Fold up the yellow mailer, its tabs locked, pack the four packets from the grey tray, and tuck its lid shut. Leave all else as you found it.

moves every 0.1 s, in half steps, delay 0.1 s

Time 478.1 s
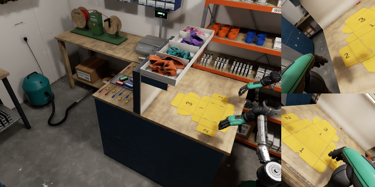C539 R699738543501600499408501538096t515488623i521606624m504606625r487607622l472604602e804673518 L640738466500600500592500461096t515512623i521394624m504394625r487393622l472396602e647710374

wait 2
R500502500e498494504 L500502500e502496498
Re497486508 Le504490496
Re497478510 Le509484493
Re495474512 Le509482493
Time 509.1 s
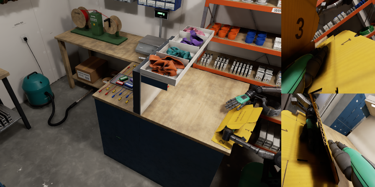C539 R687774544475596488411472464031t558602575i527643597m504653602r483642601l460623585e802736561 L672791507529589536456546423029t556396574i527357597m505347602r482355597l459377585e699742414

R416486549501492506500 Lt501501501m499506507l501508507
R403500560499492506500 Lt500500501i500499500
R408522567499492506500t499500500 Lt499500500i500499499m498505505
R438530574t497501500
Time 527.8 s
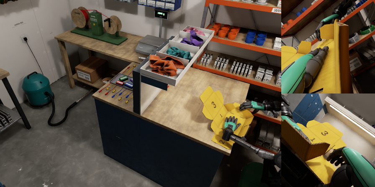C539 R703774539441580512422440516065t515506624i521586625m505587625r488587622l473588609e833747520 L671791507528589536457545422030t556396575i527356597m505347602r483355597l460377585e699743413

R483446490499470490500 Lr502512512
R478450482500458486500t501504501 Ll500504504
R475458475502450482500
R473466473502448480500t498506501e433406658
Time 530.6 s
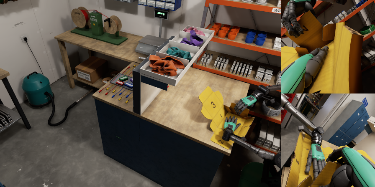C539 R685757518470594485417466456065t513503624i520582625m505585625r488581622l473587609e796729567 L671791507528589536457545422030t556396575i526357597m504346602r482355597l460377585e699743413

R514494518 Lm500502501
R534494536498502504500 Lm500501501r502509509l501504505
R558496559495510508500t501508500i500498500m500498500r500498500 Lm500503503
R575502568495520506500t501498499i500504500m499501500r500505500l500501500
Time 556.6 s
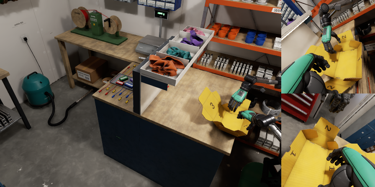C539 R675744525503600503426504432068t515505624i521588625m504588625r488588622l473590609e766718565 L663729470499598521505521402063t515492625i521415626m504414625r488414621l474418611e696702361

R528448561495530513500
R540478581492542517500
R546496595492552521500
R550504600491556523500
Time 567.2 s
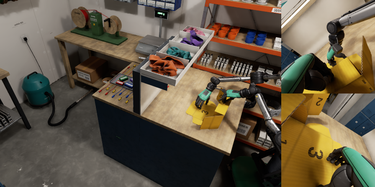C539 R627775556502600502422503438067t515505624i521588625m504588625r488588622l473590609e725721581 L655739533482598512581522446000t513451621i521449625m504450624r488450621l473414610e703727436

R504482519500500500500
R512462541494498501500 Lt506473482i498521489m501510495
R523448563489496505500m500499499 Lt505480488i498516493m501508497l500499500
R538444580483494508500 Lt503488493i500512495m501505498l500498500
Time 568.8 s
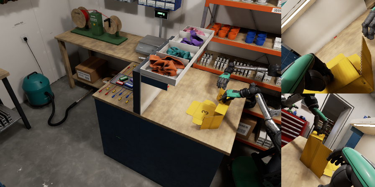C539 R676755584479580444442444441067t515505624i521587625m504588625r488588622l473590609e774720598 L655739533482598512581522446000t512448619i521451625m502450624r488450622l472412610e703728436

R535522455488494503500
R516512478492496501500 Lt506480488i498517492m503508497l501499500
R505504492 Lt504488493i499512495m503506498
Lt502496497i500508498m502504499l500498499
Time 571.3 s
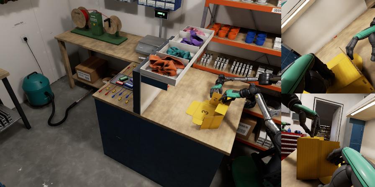C539 R656765564496562422429443458066t515505624i521585625m504588625r488588622l473590609e747730587 L655739533482598512581522446000t514455618i524451625m503452624r488449622l472413609e703727436

R481512454494506503500i501503500
R493500453498504504500i501505500
R503486456501502506500i501505500
R511474457503500506500i501504500
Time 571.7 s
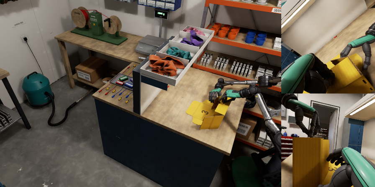C539 R653766556492560420429441462067t515505624i520587625m504588625r488588622l473590609e748733585 L655739533482598512581522446000t513457618i524451625m504452624r488449622l472413609e703727436

R514472463504500504500i501503500 Lt497503501i501497501
R513478475502500504500
R508486485t500501500 Li500498501
R503494490i502500500 Li499499500
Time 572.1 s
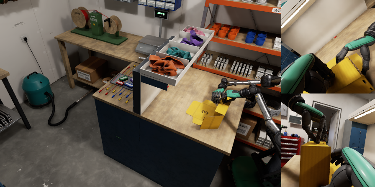C539 R655760549490561422431439461072t513502624i520590625m504588625r488588622l473590609e755734586 L655739533482598512581522446000t513458619i525450626m504452624r488449622l472413609e703727436

Rt503504501i502499500
Rt504505501 Li499500500
Rt504506501i502498500 L500518496498500498500i499501500m500499501
Rt503507501i500497500m500499500r500495500l500496500 Li498501500
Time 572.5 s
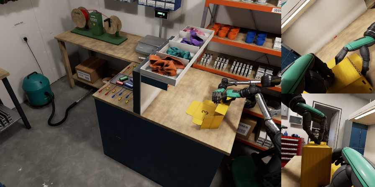C539 R655760549490561422431439461072t513502624i521590625m504588625r488588622l473590609e755734586 L655739533482598512581522446000t512458619i523450625m504452624r488449622l472413609e703727436

R501502494506496497500t503510500i500495500m500498500l500495500
R501504490515488490500
R501508488520484482500
R502512486522482478500t502508501 Li500501500
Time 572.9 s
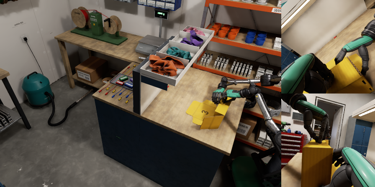C539 R656761549497567426430446454067t513505624i520589625m504586625r488584622l473585609e753732587 L655739533482598512581522446000t512459619i522451625m504452624r488449622l472413609e703728435

R503512486522480478500t502509500i501494500m500497500r500498500l499499500 L500518496
R505512488522480478500r500497500l499497500 Li499501500
R505512492523480476500t502508500i500494501m500497500r500497500
R507512493521480476500t502507500i500494501m500497500r500496500l500497500 Li499502499
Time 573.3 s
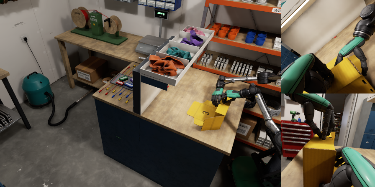C539 R658764546521577440431468435058t514511624i521586625m504583625r488581622l472582609e744726589 L655739533482598512581522446000t512459619i521451625m504452624r488449622l472413609e703728435

R507510495518482478500t502507500i500493500m500497500l500497500
R506510497516484480500t501507500i501493500m500497500r500497500
R508508497512486481500t501508500i501492500m500496500r500497500l500497500
R510508497510488483500t501509499i500491499m500496499r500497500l500497500
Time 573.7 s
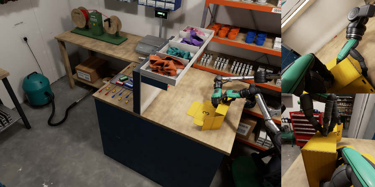C539 R659765546537579451435484426050t514516624i521582625m504580625r488578622l472579609e737724587 L655739533482598512581522446000t512460619i521454624m504452624r488449622l472413609e703728435

R514508498507490487500t501510498i500491499m500495499r500496500l500496500
R516506498507490489500t502511498i500491499m500495500r500496500l500496500
R519506496505492488500t502511498i500491499m500496500r500496500
R517506496505492490500t502511499i500491499m500496500r500496500l500497500
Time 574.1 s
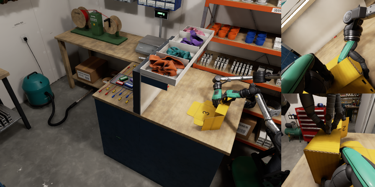C539 R663766545549577458440495420033t514525623i521573625m504573624r488572622l472574609e734723586 L655739533482598512581522446000t511460619i521454624m504452624r488449622l472413609e703728435

R514504498503494494500t502511498i500492499m500496499r500497500l500497500 Lm500498501
R510502501498500498500t502512498i500492499m500495499r500497500l500496500
R508500505496504502500t502513497i500492499m500495500r500496500l500496500e511496511
R505500507496504502500t502513497i500492499m500495500l500496500 Lt501493499i500502499m500501501l500501500
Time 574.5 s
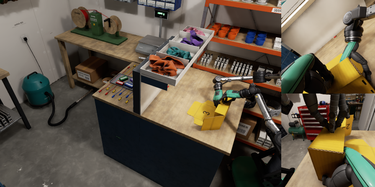C539 R666767546551575458441496419021t514531622i521566624m504567624r488568622l472570609e735722587 L655740533482598512581522446000t511460619i521454624m504451623r488449622l472413609e703728435

R505500507496504502500t503513497i500491498m500495500r500496500l500496500 Lt503478492i499510495m501505499l500502500
R503500506496504504500t503514496i499491498m500495499r500496500l500496500 Lt506465482i498517490m501509496l500503501
R502500504t502515495i499491497m500495499r500496500l500496500 Lt507465481i498517490
R500500504t502516495i500491498r500496500l500496500 Lm501510495
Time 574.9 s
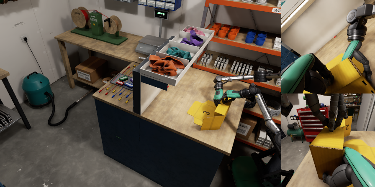C539 R666767547549575456439493421010t515536622i520560623m504561623r488563622l472565609e737722588 L656740533482598512581522446000t511453619i520457623m503450624r488449622l472416610e703728435

R498500502t502517494i500491497m500496499 Lt508469482l501500500
Rt502517494i500491498r500497500l500497500 Ll500499500
Rt502518493i499490497m500496500r500497500l500497500
Rt502520492m500496500
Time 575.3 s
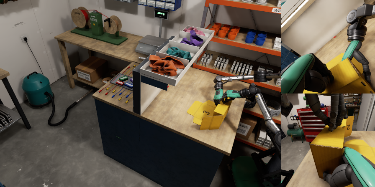C539 R667767547550575456439493421005t515538622i521558624m504559623r488559622l472561609e737722588 L656740533482598512581522445000t511451619i520457623m502450624r488450622l472415610e703728435

Rt502522491i499488496m500494499r500497500l500497500 Lt506477487i499511494m503509496l500499500
Rt502524490i500487496m500494498 Lt505485492i500507497m503507498
Rt502525489i500486495m500493498r500495498l500498500 Lt503492496i501503499m502505499l501498499
Rt502527487i499485494m500492497r500494498l500498500 Lt501500500i500499501m501503500l501498499
Rt502529486l500498500 L500512500t500505501i499495502m500501501r500499500
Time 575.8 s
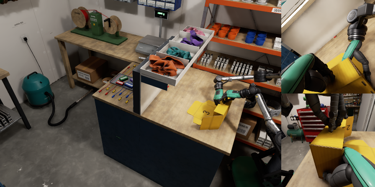C539 R666767547549575456439493421004t515538623i521557624m504557624r487557622l472558609e737722588 L655740533482598512581522446000t513451620i524456624m503449624r488450622l473414610e703728435

R498502500500502502500t502526488i499486494r501496498 L500502498t499513503i501490503m499491503r499490502l500498500
Rt502529486i500485494m501492496r501495498 L500488496t499530504i502474505m499475504r499478502l500499500
Rt503532484i500484493m501491496l501498499 L498468486500504500500t500540502i501463502m498468502r498468500l500501500
Rt503532483i500483492 L497454470500512502500t501534500i499472500m501474499r500477499l500499500
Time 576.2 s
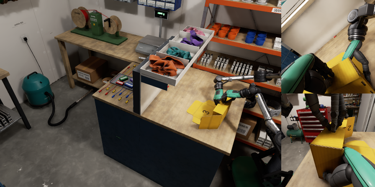C539 R666767547549575455439492421003t515538623i521556624m504556624r488556622l472556609e737722588 L656738532483598511581521445023t512472624i525435629m502432628r487433624l472411609e702727435

Rt502533483i499482492 L493452435499524508500t501517499i498483498m501485498r501490499e485488432
Rt502534482m501490495 L490462404497534510500t501505500i498493498r501493499e491492396
R493496493505496509500t501532483i498483492m501491495 L486472384497538512500m501497499
R485494486510490517500t502535481i500481491m501489495r501495498 L485482376497538510500i499499499
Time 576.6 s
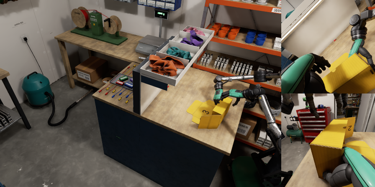C539 R666767547548575455439492421003t515538623i519557624m504556624r487556622l473556609e737722588 L654729517479597514568525431068t513496623i523413627m503412626r487414622l472410609e701725416

R480490482513486526500 L485494374497534510500t501499501
R478486480515484530500t500529486i497484493m500492496r500496498 L485504374497532508500
R478486478517482532500t498524489i497487495m500493496r500497499 L486510372497530508500t501499501i499500500m500501500
R477486475516480536500 L484512372499528508500i499500499
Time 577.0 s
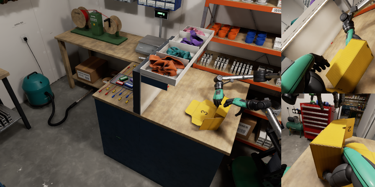C539 R661765543537587468450490414003t515538623i521557625m504556624r487555621l473555608e735721588 L650728491476595517547527416068t514495624i522412626m504411626r487412622l472410609e709723390

R475488473516480538500i499486494l500501500 L484512372499526508500
R477490473518478540500 L484514372497526508500
R477492473518476542500 L484514372497526508500
R477494473515476544500 L483514373497528506500
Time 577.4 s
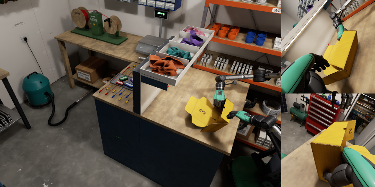C539 R656763539518597482465490407003t515538623i520557625m504556624r487555622l473556608e734721587 L647730467473594521530529409067t515494624i521412625m504412626r487412622l472410609e718719376

R477498473515474546500 L485518376497528506500
R478502476515474546500t499525488i501485493m500491495r501497499 L485526378497526508500
R478506476515474546500t499529486i501482492m500490495 L484544384497526508500
R478508478513476546500t500533483i500481491m501489494r501496498e510504505 L488560390497526506500
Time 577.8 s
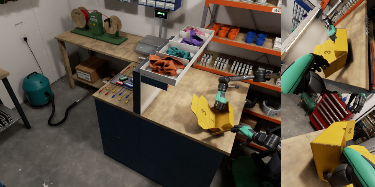C539 R649763533483598496489494401003t515538623i521557625m504556624r488555622l473556608e734722587 L643735438472592526507529404068t515494624i521412625m504412626r487412622l472410609e729715367

R478510480513476544500t500534481i497480490r500495498 L489572398497524506500
R480512484511476543500t499529486i494485493m501490495r500496498 L488576408495522506500
R480514484510478541500t498525489i493490496m500492496r500496498 L491562431496518504500
R481518486510480539500t499527488i495488495r501495498l501500500 L495542451498512504500
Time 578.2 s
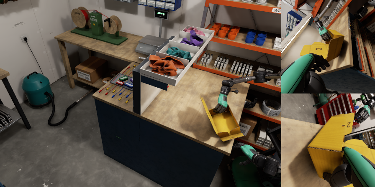C539 R643766529452588499507503400003t514537623i523556624m504556624r487556622l473557608e737724587 L640750417472591529489527404068t515494624i521412625m504412626r487412622l472410609e729718368

R481518488510480535500t500524489r501497499l500501500 L499522476498506502500
R483518490509482533500m501491495 L501508492498502500500
R485516490505486529500r500498499
R487514493503488525500
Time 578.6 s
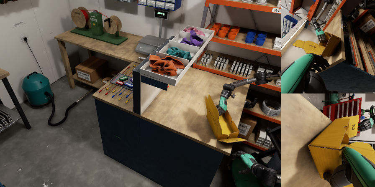C539 R638769527432573497519513403004t513537623i520557624m504555623r488554621l473557608e739727586 L640754413472591530485526405067t515494624i521412625m504412626r487412622l472410609e728718368

R492508497502494514500
Rt502528486i500484493
R500498500t503532484i500482492m500490495
Rt503535481i500480491m500489494r500498499
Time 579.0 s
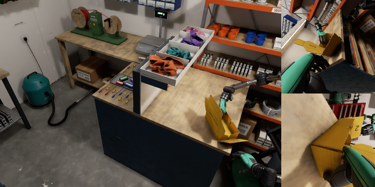C539 R636770526426567495521516404003t513538623i519557624m504555623r488554621l473557608e740728586 L640754413472591530485526405067t515494624i521412625m504412626r487412622l472410609e728718368

hold
Rt503532484i499482492
Rt502535481i496480491m502489494
R500498498
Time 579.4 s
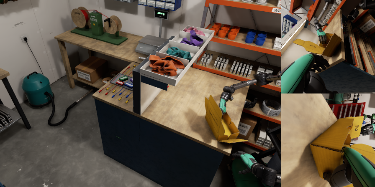C539 R636770526426567495521516403003t514537623i521557625m503555623r488553621l473557608e739728586 L640754413472591529485526405067t515494624i521412625m504412626r487412622l472410609e728718368

Rt501529486i499484493m502491495r501500500
Rr500501501
Rt500533483i495483491
Rt501531484i499484492r500499500
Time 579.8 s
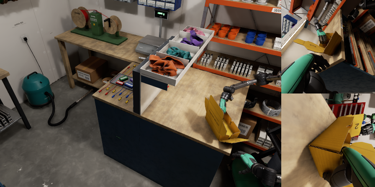C539 R636770526426567495521516403003t513537623i520556624m505555623r488554621l473557608e739728586 L640754413472591529485526405067t515494624i521412625m504412626r487412622l472410609e728718368

R500498502500502500500t501525489i502488495m500492496
R502496500500508500500
R502496500500514500500t502526488i501486494r500498499
R504498500498516498500t503530485i499484493m499490495
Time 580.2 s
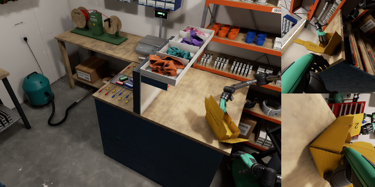C539 R636769526426567498517516403004t512537623i521556624m505555623r488555621l473557608e740728586 L640754413472591529485526405067t515494624i521412625m504412626r487412622l472410609e728718368

R504498498498518498500t502525489i499488495m499492496
R502500498498520498500
R502502498498520500500m501491495
R502504498498516500500r500499500
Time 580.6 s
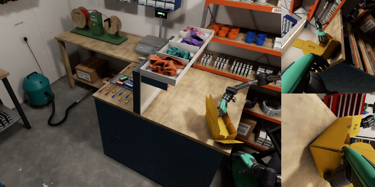C539 R637770526427568507504514401004t512537623i520556624m504555623r488555621l473557608e742729586 L640754413472591529485526405067t515494624i521412625m504412626r487412622l472410609e728718368

R502502498498512500500
hold
hold
hold
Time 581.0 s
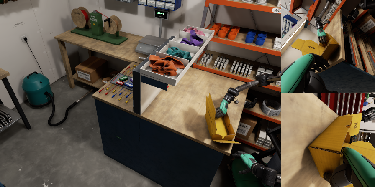C539 R637770526428568511497513401003t512537623i520556624m504555623r487555622l473557608e742730585 L640754413472591529485526405067t515494624i521412625m504412626r487412622l472410609e728718368

L501514510504500500500
L504530523506500501500
L506548539510498501500
L506558553514498502500
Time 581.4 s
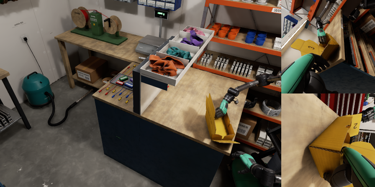C539 R637770526428568511497513401003t512537623i520556624m504555623r487555622l473557608e742730585 L640758416472590532485529405067t515494624i521412625m504412626r487412622l472410609e729722370

L506550561514500503500
L503530563512500503500
L503512565508502505500e500516516
L503500565507502507500e498512514
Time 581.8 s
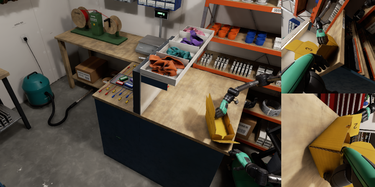C539 R637770526428568511497513401003t512537623i520556624m504555623r487555622l473557608e742730585 L641767429470587540485537409067t515494624i521412625m504412626r487412622l472410609e730728375

Rt503524489r500498499 L501492563511504509500e500516516
L502488561517506514500
L498482558520508518500
L494478556522510522500
